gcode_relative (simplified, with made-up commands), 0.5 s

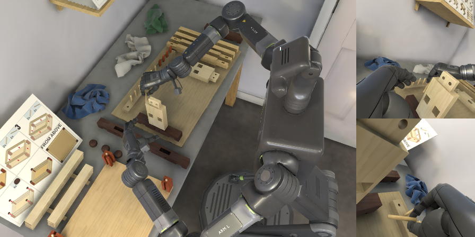R 574 -190 111, 34 -1 -94, 86 40 31, 0, tips 15 38 124, 17 55 126, 6 45 63, -10 42 56, -22 42 51. L 496 35 190, -26 -85 -46, -90 39 -19, 92, tips 15 7 124, 21 -100 125, 4 -100 125, -12 -101 122, -28 -101 104. Base. Camera 183 617 1223, 16 -53 -83, -97 -25 -3

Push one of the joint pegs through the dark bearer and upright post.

T1 G91 G1 X-51.6 Y-22.8 Z-0.7 A23.5 B11.3 C-15.3 S0.0
T1 M100 (thumb) 1.7 -0.8 0.5
T2 G91 G1 X5.3 Y-59.9 Z-14.3 A-5.8 B11.9 C4.6 S91.9
